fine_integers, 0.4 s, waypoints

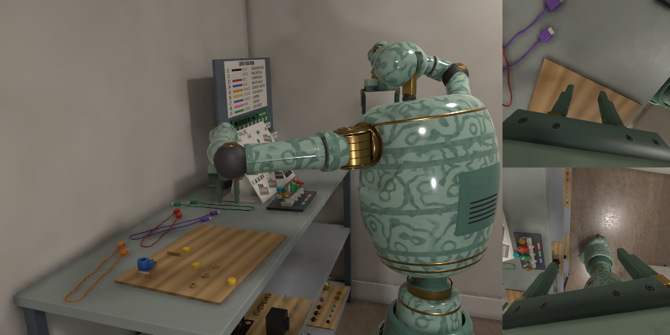R 408 -236 332, 0 0 -100, -57 -82 0, 110. L 464 409 107, 2 -1 -100, -70 -72 0, 46. Base. Camera -746 1047 537, 83 -50 -23, -53 -85 -6
40760,-23601,33186,-29948,9354,30,11000,46447,40896,10719,29067,-11813,292,4572,0,0,0

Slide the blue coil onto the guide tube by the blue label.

40783,-23637,33172,-29955,9356,23,11000,40997,56556,9852,29718,-10158,207,4572,-6,6,0
